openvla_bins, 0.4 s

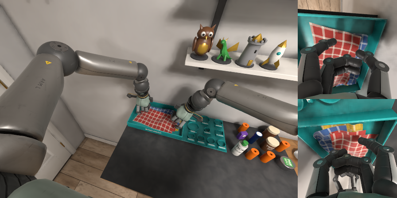R 147 114 729, -31 49 82, -36 74 -57, 0, tips 0 -9 138, 23 33 146, 0 -20 106, -23 -21 107. L -23 60 803, 6 57 82, 31 -79 53, 0, tips 0 29 141, 23 -33 147, 0 20 110, -23 20 110. Base. Camera 651, 0 -72 -69

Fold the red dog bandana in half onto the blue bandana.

126 133 135 109 117 126 0 128 129 127 128 128 128 128 128 128 128 128 128 127 132 132 128 128 128 0 128 127 128 128 128 128 128 128 128 128 128 128 128 128 128
